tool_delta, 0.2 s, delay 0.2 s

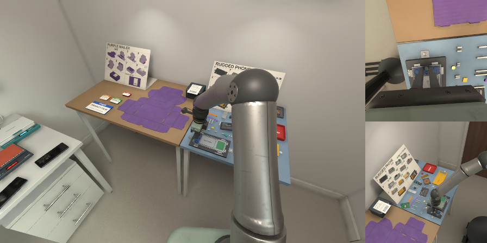R 82 652 551, -1 100 2, 41 -1 91, 14. Base. Camera 691, 0 70 71, 100 0 0

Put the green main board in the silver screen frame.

R515561481500506528509
